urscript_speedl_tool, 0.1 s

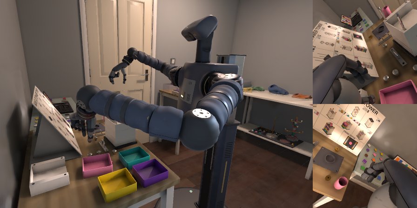R -252 169 1170, -1 100 0, -90 0 -45, 59, tips 15 10 124, 24 84 125, 6 84 125, -10 40 66, -21 39 60. L -249 294 597, -9 99 12, 56 15 -81, 30, tips 15 -24 124, 24 -69 125, 6 -69 126, -10 -40 66, -21 -39 59. Base. Camera 437, 1 26 97, 100 -3 0

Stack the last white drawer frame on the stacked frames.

speedl(in_tool([0.000, 0.000, 0.000, 0.00, 0.00, 0.00]), a=5) # right
rq_move(97) # right
set_thumb([0.000, 0.000, 0.000]) # right
set_index([0.000, 0.000, 0.000]) # right
set_middle([0.000, 0.000, 0.000]) # right
set_ring([0.000, 0.000, 0.000]) # right
set_little([0.000, 0.000, 0.000]) # right
speedl(in_tool([-0.181, 0.098, 0.096, -0.08, 0.05, 0.04]), a=5) # left
rq_move(175) # left
set_thumb([0.000, 0.000, 0.000]) # left
set_index([0.000, 0.000, 0.000]) # left
set_middle([0.000, 0.000, 0.000]) # left
set_ring([0.000, 0.000, 0.000]) # left
set_little([0.000, 0.000, 0.000]) # left
set_base([0.000, 0.000, 0.00])
